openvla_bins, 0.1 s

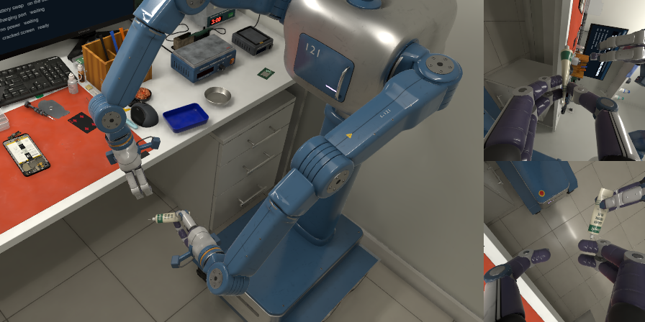R -247 63 1218, 21 72 66, 29 60 -75, 37, tips 0 -28 130, 12 27 131, -12 27 131. L -153 144 1206, -53 -48 70, -12 -78 -62, 2, tips 0 10 145, 12 -10 147, -12 -7 146. Camera 1804, 12 -69 -71

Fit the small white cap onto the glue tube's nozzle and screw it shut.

119 114 139 127 111 119 76 128 128 128 128 128 128 128 128 128 133 127 129 122 122 143 0 128 128 128 128 128 128 128 128 128
